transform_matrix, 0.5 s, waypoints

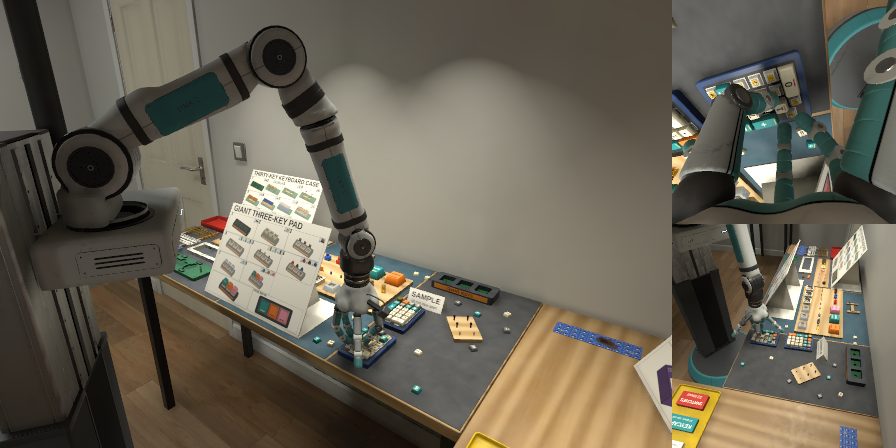R 532 0 51, 0 0 -100, -81 59 0, 28, tips 0 -22 147, 112 -36 130, 13 18 147, -12 18 147, -110 -36 131. Base. Camera 255 -787 644, 26 90 -34, 96 -29 -2
matrix: -0.591 -0.807 -0.002 0.532 -0.807 0.591 0.000 0.000 0.001 0.002 -1.000 0.051; gripper: 0.028; thumb: 0.000 -0.022 0.147; index: 0.112 -0.036 0.130; middle: 0.013 0.018 0.147; ring: -0.012 0.018 0.147; little: -0.110 -0.036 0.131
base: 0.000 0.000 0.000

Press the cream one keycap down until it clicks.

matrix: -0.591 -0.805 -0.061 0.525 -0.807 0.589 0.042 0.008 0.002 0.074 -0.997 0.055; gripper: 0.041; thumb: 0.000 -0.030 0.147; middle: 0.018 0.025 0.147; ring: -0.017 0.025 0.147; little: -0.113 -0.036 0.129
